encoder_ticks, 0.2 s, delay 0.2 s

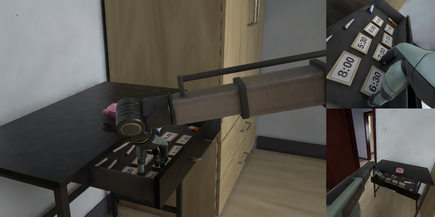R joints -69 80 162 132 -33 -98 118, 384 565 33, 0 0 -100, 66 -75 0, 85, tips 15 -3 124, 23 97 126, 6 96 126, -10 40 66. Torso joints 496. Camera -449 830 521, 89 -33 -33, -35 -94 -2
1268,2961,162,132,1674,937,3389,85,15,-3,124,23,97,126,6,96,126,-10,40,66,496

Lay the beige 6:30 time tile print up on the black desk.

1267,2954,162,132,1676,944,3394,85,15,-4,124,23,97,126,6,97,126,-10,40,67,496
